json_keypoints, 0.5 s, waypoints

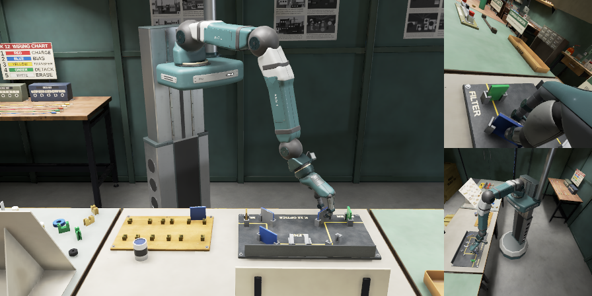R 639 119 50, 5 16 -99, 100 -4 5, 3, tips 15 36 125, 22 53 126, 4 55 125. Base. Camera 1389 -855 728, -75 56 -35, 60 80 -2
{"arm": {"points": [632.9, 100.0, 167.8, 627.6, 119.9, 49.0, 650.9, 119.0, 50.1], "thumb": [14.9, 35.7, 124.5], "index": [22.1, 52.8, 126.3], "middle": [4.1, 55.3, 124.9]}, "base": [0.0, 0.0, 0.000]}

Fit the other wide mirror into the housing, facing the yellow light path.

{"arm": {"points": [632.9, 100.4, 167.2, 618.9, 120.5, 48.0, 659.6, 118.9, 49.9], "thumb": [14.8, 29.2, 124.4], "index": [21.5, 65.9, 125.2], "middle": [4.1, 64.3, 124.7]}, "base": [-0.1, 0.0, 0.000]}
